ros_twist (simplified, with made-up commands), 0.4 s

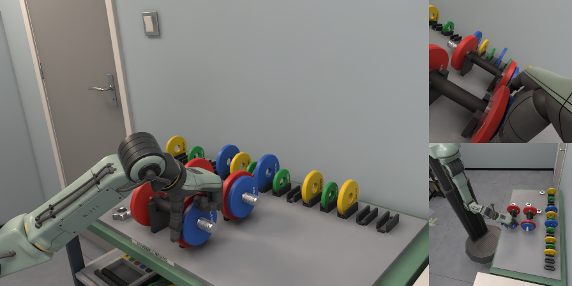R 454 128 94, 4 19 -98, 80 58 14, 83, tips 19 -13 148, 20 126 148, 8 53 84, -13 50 74. Base. Camera 387 -696 554, 13 93 -33, 98 -17 -8

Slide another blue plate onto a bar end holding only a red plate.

twist: {linear: {x: 0.046, y: -0.033, z: 0.116}, angular: {x: -0.07, y: -0.04, z: 0.00}}
gripper: {position: 0.082}
thumb: {thumb_x: -0.001, thumb_y: 0.004, thumb_z: 0.002}
index: {index_x: 0.000, index_y: -0.007, index_z: 0.001}
middle: {middle_x: 0.000, middle_y: -0.004, middle_z: 0.012}
ring: {ring_x: 0.000, ring_y: -0.003, ring_z: 0.008}
cmd_vel: {linear: {x: 0.000, y: 0.000}, angular: {z: 0.000}}
